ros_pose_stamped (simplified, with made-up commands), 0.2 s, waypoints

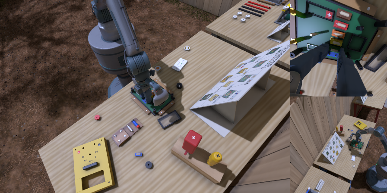R 600 -149 24, 7 -1 -100, 100 3 7, 29. Base. Camera 969 -352 697, -49 25 -84, 62 78 -13
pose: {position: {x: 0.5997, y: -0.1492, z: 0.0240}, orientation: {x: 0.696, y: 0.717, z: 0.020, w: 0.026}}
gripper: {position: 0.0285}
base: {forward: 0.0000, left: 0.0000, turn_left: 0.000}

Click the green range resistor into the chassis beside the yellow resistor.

pose: {position: {x: 0.6000, y: -0.1497, z: 0.0222}, orientation: {x: 0.696, y: 0.718, z: 0.021, w: 0.029}}
gripper: {position: 0.0176}
base: {forward: 0.0001, left: 0.0000, turn_left: 0.000}
